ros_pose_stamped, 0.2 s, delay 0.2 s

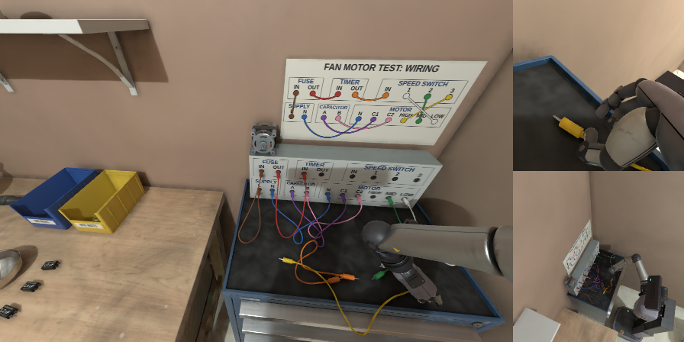R 388 -394 986, 22 -52 -83, -92 -39 0, 9, tips 14 24 90, 15 55 92, 5 36 62, -8 34 56. Base. Head 6 38. Camera 137 6 1529, 78 8 -61, 10 -100 0
pose: {position: {x: 0.3878, y: -0.3940, z: 0.9864}, orientation: {x: 0.797, y: -0.527, z: 0.247, w: 0.163}}
gripper: {position: 0.0087}
thumb: {thumb_x: 0.0144, thumb_y: 0.0242, thumb_z: 0.0902}
index: {index_x: 0.0147, index_y: 0.0549, index_z: 0.0921}
middle: {middle_x: 0.0048, middle_y: 0.0361, middle_z: 0.0622}
ring: {ring_x: -0.0083, ring_y: 0.0340, ring_z: 0.0556}
base: {forward: 0.0000, left: 0.0000, turn_left: 0.000}
head: {pan: 0.099, tilt: 0.661}

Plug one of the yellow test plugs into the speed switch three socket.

pose: {position: {x: 0.3952, y: -0.4111, z: 0.9675}, orientation: {x: 0.797, y: -0.526, z: 0.248, w: 0.162}}
gripper: {position: 0.0092}
thumb: {thumb_x: 0.0141, thumb_y: 0.0240, thumb_z: 0.0902}
index: {index_x: 0.0143, index_y: 0.0544, index_z: 0.0926}
middle: {middle_x: 0.0047, middle_y: 0.0368, middle_z: 0.0617}
ring: {ring_x: -0.0083, ring_y: 0.0342, ring_z: 0.0552}
base: {forward: 0.0001, left: 0.0000, turn_left: 0.000}
head: {pan: 0.098, tilt: 0.661}
